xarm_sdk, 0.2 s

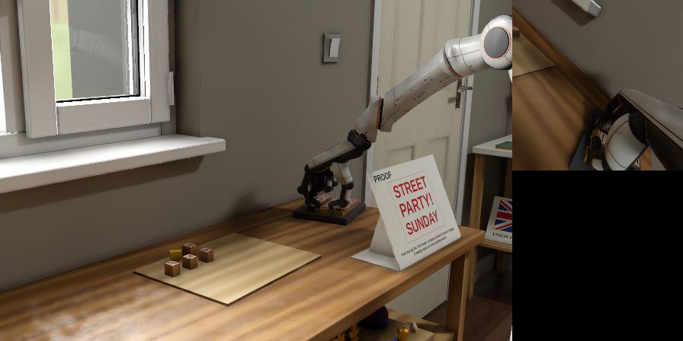R 671 -313 778, -2 4 -100, 100 -3 -2, 9, tips 24 45 155, 25 87 157, 9 64 89, -14 61 80, -31 59 73. Base. Camera 179 1162 1218, 42 -88 -21, -90 -43 1
arm.set_servo_cartesian([671.0, -312.7, 778.3, -178.8, -2.4, 88.5])
arm.set_gripper_position(56)
arm.move_thumb(23.7, 44.9, 154.9)
arm.move_index(25.1, 86.5, 156.9)
arm.move_middle(8.8, 64.0, 89.4)
arm.move_ring(-14.1, 61.3, 79.6)
arm.move_little(-31.2, 59.0, 72.7)
base.move(0.0, 0.0, 0.0)

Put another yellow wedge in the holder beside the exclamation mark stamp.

arm.set_servo_cartesian([670.6, -312.9, 779.3, -178.9, -2.1, 88.5])
arm.set_gripper_position(63)
arm.move_thumb(23.8, 44.7, 154.9)
arm.move_index(25.1, 88.1, 156.9)
arm.move_middle(8.8, 61.5, 97.4)
arm.move_ring(-14.1, 59.3, 85.6)
arm.move_little(-30.7, 57.0, 77.2)
base.move(0.0, -0.1, 0.0)
